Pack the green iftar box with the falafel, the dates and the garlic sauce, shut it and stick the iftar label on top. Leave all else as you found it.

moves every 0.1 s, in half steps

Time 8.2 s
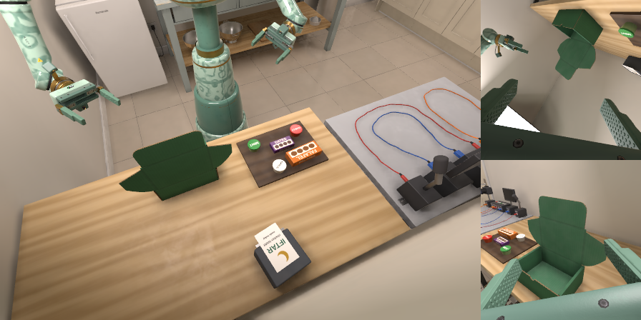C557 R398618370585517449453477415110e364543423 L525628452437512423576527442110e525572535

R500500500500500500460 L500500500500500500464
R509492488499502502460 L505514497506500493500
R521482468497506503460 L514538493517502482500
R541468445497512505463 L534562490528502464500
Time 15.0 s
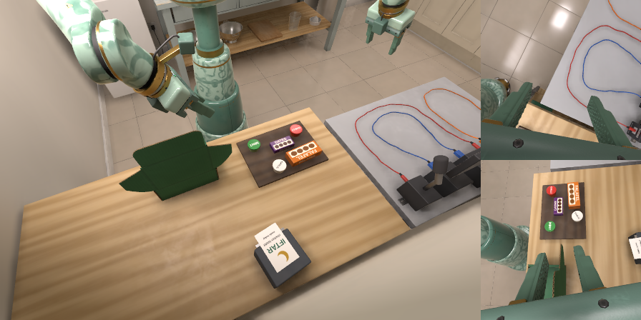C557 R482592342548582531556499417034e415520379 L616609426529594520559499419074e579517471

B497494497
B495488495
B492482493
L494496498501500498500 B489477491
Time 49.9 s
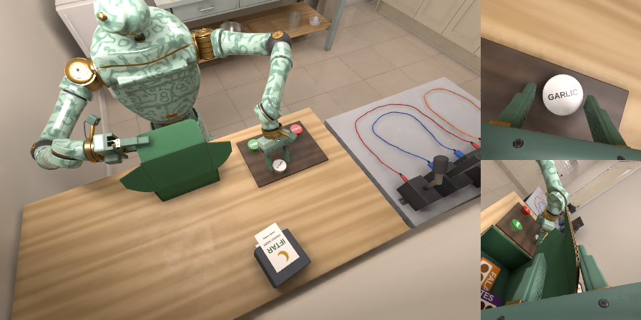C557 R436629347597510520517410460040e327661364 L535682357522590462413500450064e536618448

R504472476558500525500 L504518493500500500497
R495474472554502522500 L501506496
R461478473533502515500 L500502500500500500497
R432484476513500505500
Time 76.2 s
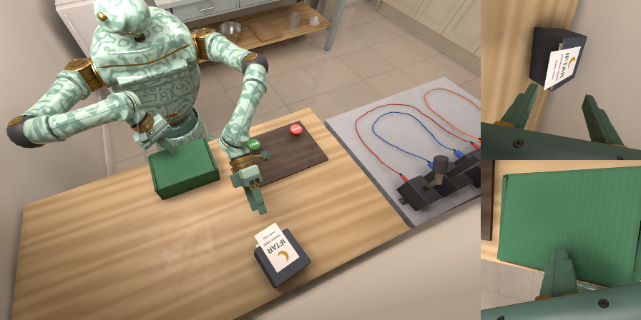C557 R441663362543590488427526437000e347622355 L513656304531553421527415454060e513619417

R500510500
R500512500
R500512500
R500510500
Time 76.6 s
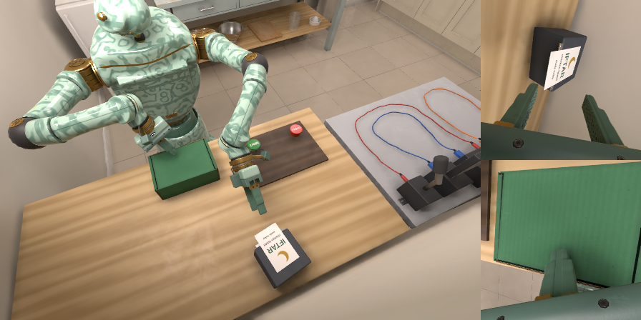C557 R441665362543590488427526437000e347624355 L513656304531553421527415454060e513619417

R500510500
R500510500
R500508500
hold
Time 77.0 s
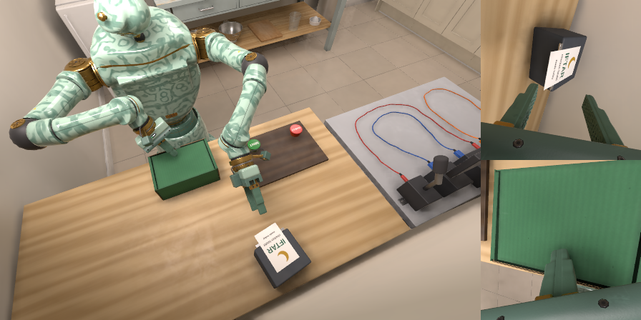C557 R441667362543590488427526437000e347625355 L513656304531553421527415454060e513619417

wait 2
R500506500
R500508500
hold
R500504500
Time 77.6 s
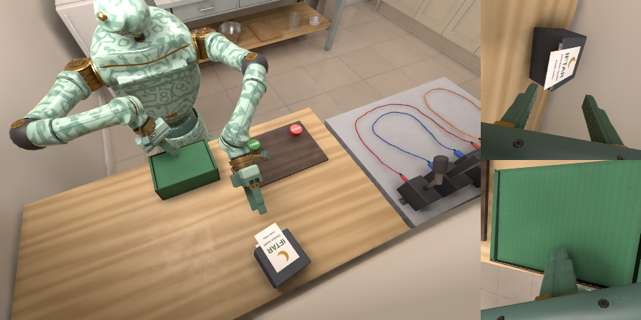C557 R441667362543589488427526437000e346625355 L513656305531553421527415454060e513619417

R500490500
R499470498
R487442488
R471424478
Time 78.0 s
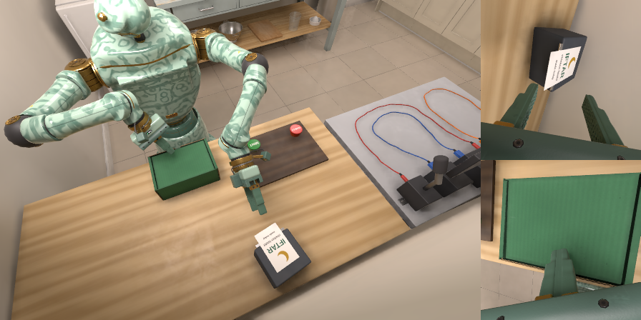C557 R439659360543590488427526437000e346622355 L513656304531553421527415454060e513619417

R454428463
R446444455
R452460461499502502500
R468472473
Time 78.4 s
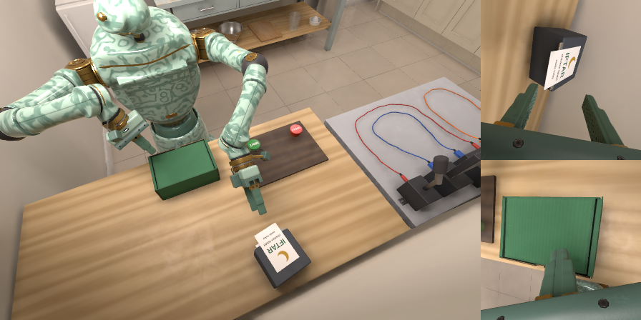C557 R429648352542590487426526438000e336616358 L513656304531553421527415454060e513619417

R485484488
R493496496
hold
R499500502
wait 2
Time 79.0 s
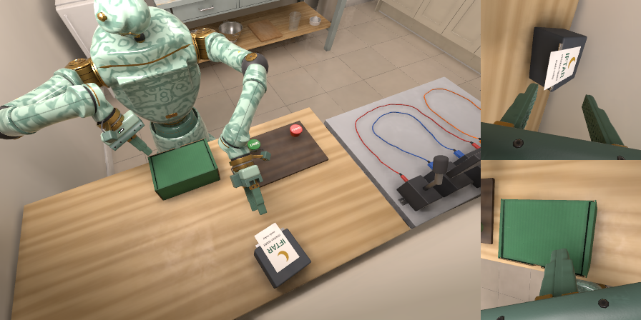C557 R427647351542590487426525438000e334616358 L513656304531553421527415454060e513619417

hold
hold
R501498502
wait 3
L507512489
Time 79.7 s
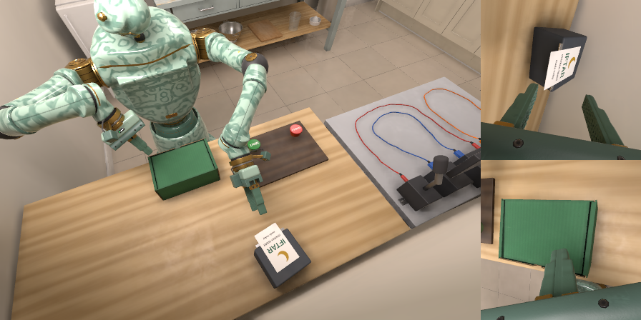C557 R428647351542590487426525438000e334615358 L513656304531553421527415454060e513619417

L517526475
L523538460502498501500
L525542451
L520536454
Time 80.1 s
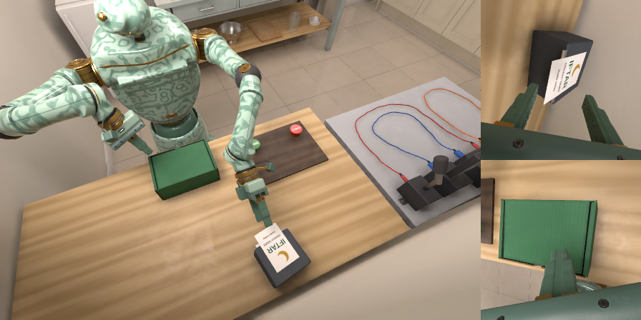C557 R428647351542590487426525438000e334615358 L517663296532554422528416453060e505627411

L515526465
L509512482
L503504495
hold
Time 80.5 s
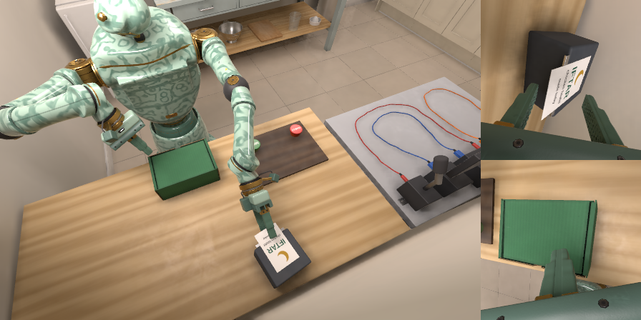C557 R428647351542590487426525438000e334615358 L520667291531554422528416453060e497632406

hold
hold
L500498500500500500460
L499498502499500502460
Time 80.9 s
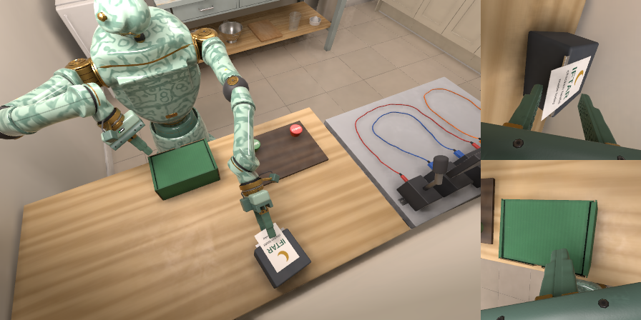C557 R428647351542590487426525438000e334615358 L520667291531554422528416453033e496632406

L499498502499500502460
L502496501500500500479
hold
hold
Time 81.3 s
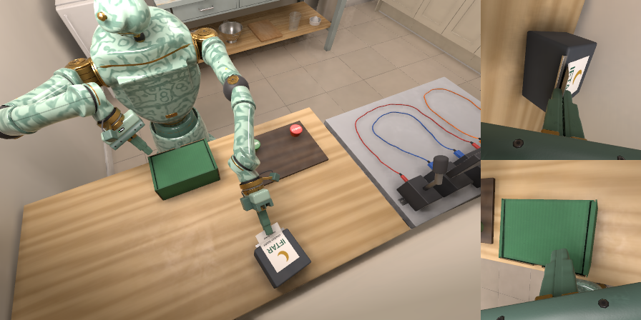C557 R428647351542590487426525438000e334615358 L520666291531554422528416454000e497632406

hold
hold
L497488503
L494468509
L485438519500506500500
